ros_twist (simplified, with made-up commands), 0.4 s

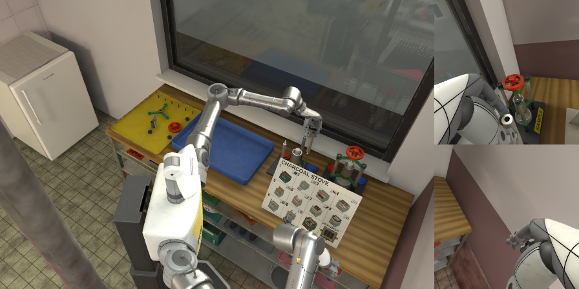R 533 -176 1255, 0 0 -100, 100 0 0, 104, tips 9 -10 133, 25 112 135, 6 113 135, -11 113 131. L 622 540 1155, 9 -30 -95, -97 -23 -2, 4, tips 16 -37 134, 19 -64 135, 7 -49 67, -11 -46 60. Base. Camera 264 -700 2407, -6 67 -74, 100 8 -1

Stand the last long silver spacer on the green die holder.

right_twist: {linear: {x: 0.000, y: 0.000, z: 0.000}, angular: {x: 0.00, y: 0.00, z: 0.00}}
right_gripper: {position: 0.104}
right_thumb: {thumb_x: 0.000, thumb_y: 0.000, thumb_z: 0.000}
right_index: {index_x: 0.000, index_y: 0.000, index_z: 0.000}
right_middle: {middle_x: 0.000, middle_y: 0.000, middle_z: 0.000}
right_ring: {ring_x: 0.000, ring_y: 0.000, ring_z: 0.000}
left_twist: {linear: {x: 0.000, y: 0.000, z: -0.022}, angular: {x: 0.00, y: 0.00, z: 0.00}}
left_gripper: {position: 0.000}
left_thumb: {thumb_x: 0.000, thumb_y: 0.000, thumb_z: 0.000}
left_index: {index_x: 0.000, index_y: 0.000, index_z: 0.000}
left_middle: {middle_x: 0.000, middle_y: 0.000, middle_z: 0.000}
left_ring: {ring_x: 0.000, ring_y: 0.000, ring_z: 0.000}
cmd_vel: {linear: {x: 0.000, y: 0.000}, angular: {z: 0.000}}
